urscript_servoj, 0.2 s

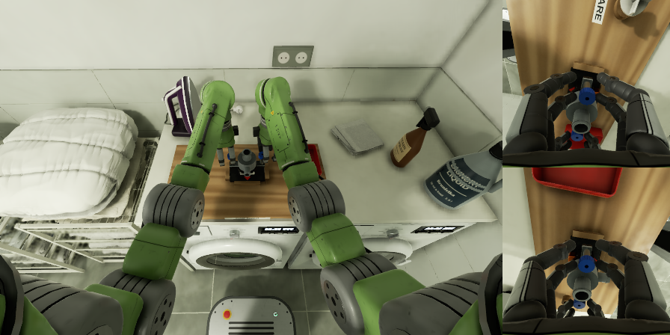R joints -15 24 47 40 125 141 -51, 604 -58 129, 0 0 -100, -98 -20 0, 29, tips 18 -23 146, 18 22 146, -18 23 146, -18 -23 146. L joints -12 15 64 27 50 -135 -106, 592 88 129, 0 0 -100, 98 20 0, 30, tips 18 23 147, 18 -23 146, -18 -23 146, -18 22 146. Torso joints 799. Base. Head 0 54. Camera 108 0 740, 58 0 -82, 0 -100 0
servoj([-0.2626, 0.4124, 0.8147, 0.6898, 2.1839, 2.4610, -0.8913]) # right
rq_move(197) # right
set_thumb([0.018, -0.023, 0.146]) # right
set_index([0.018, 0.022, 0.146]) # right
set_middle([-0.018, 0.023, 0.146]) # right
set_ring([-0.018, -0.023, 0.146]) # right
servoj([-0.2122, 0.2658, 1.1188, 0.4690, 0.8725, -2.3480, -1.8571]) # left
rq_move(195) # left
set_thumb([0.018, 0.023, 0.147]) # left
set_index([0.018, -0.023, 0.146]) # left
set_middle([-0.018, -0.023, 0.146]) # left
set_ring([-0.018, 0.022, 0.146]) # left
set_torso([0.799])
set_base([0.000, 0.000, 0.0000])
set_head([-0.0009, 0.9498])

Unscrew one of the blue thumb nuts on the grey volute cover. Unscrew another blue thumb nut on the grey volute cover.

servoj([-0.2658, 0.3970, 0.7661, 0.7925, 2.1181, 2.5506, -0.4505]) # right
rq_move(195) # right
set_ring([-0.018, -0.024, 0.146]) # right
servoj([-0.2105, 0.3326, 1.0001, 0.5417, 0.9020, -2.3912, -2.3416]) # left
set_middle([-0.018, -0.022, 0.146]) # left
set_ring([-0.018, 0.021, 0.146]) # left
set_base([0.000, 0.000, -0.0001])
